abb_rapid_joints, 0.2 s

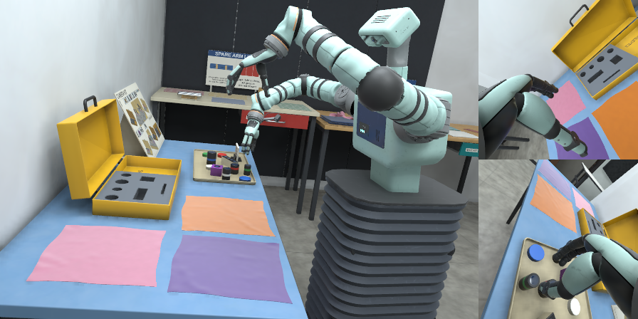R joints 40 91 -43 121 111 -48 -8, 427 -279 103, 0 0 -100, 56 83 0, 41, tips 13 14 104, 18 68 105, 4 67 105. L joints 100 60 -52 99 113 -117 98, 548 153 372, 0 0 -100, -100 0 0, 81, tips 13 10 103, 18 -89 104, 3 -90 105. Torso joints 223. Base. Camera 764 1168 488, -20 -94 -28, -98 17 11
T_ROB_R: MoveAbsJ [40.4,91.0,-43.3,120.6,111.1,-48.3,-8.2], vmax, fine, tool0;
T_ROB_R: g_MoveTo 40.6;
T_ROB_R: Set_thumb [12.9,14.4,104.3];
T_ROB_R: Set_index [17.8,68.0,105.1];
T_ROB_R: Set_middle [3.5,67.3,104.8];
T_ROB_L: MoveAbsJ [100.0,60.0,-52.0,99.4,113.1,-117.4,98.0], vmax, fine, tool0;
T_ROB_L: g_MoveTo 80.6;
T_ROB_L: Set_thumb [12.7,10.3,103.3];
T_ROB_L: Set_index [17.8,-89.0,104.3];
T_ROB_L: Set_middle [3.4,-89.5,105.3];
Set_torso [223.1];
Set_base [0.0,0.0,0.0];

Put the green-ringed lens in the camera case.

T_ROB_R: MoveAbsJ [39.1,89.5,-43.9,119.7,109.4,-47.1,-9.9], vmax, fine, tool0;
T_ROB_R: g_MoveTo 41.6;
T_ROB_R: Set_thumb [12.9,11.4,104.3];
T_ROB_R: Set_index [18.0,66.7,105.4];
T_ROB_R: Set_middle [3.5,67.3,105.8];
T_ROB_L: MoveAbsJ [100.0,59.9,-52.0,99.4,113.1,-117.4,98.0], vmax, fine, tool0;
